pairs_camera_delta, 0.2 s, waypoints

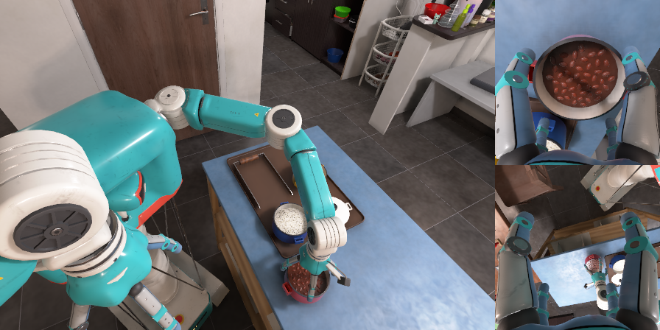R -147 162 348, -2 67 74, 59 -59 55, 126, tips 0 -73 123, 72 0 123, 0 72 123, -72 0 123. L 173 298 758, -2 68 73, -10 73 -68, 126, tips 0 74 123, 71 0 123, 0 -71 123, -71 0 123. Base. Camera 1632, 2 -67 -74

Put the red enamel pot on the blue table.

R: position x=+0 y=+0 z=+0 | L: position x=-5 y=-40 z=+7 rotation rx=-0.1 ry=+3.7 rz=+4.1 thumb thumb_x=+0 thumb_y=+14 thumb_z=-9 index index_x=+14 index_y=+0 index_z=-8 middle middle_x=+0 middle_y=-14 middle_z=-8 ring ring_x=-14 ring_y=+0 ring_z=-8 | base forward=+0 left=+0 turn_left=+0.0
